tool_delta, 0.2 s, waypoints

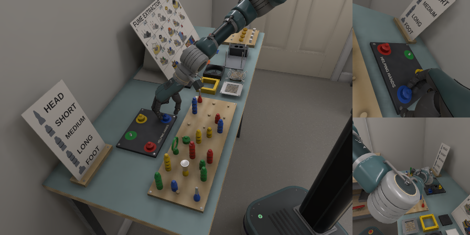R -70 638 686, -1 100 0, -97 -1 -25, 40, tips 16 21 124, 25 79 126, 6 74 126, -10 40 66, -21 39 60. Base. Camera 1487, -5 69 72, 100 7 0

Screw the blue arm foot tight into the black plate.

R494523501501499501494t500500500i498493500m500496499r500500500l500500500 B500500498
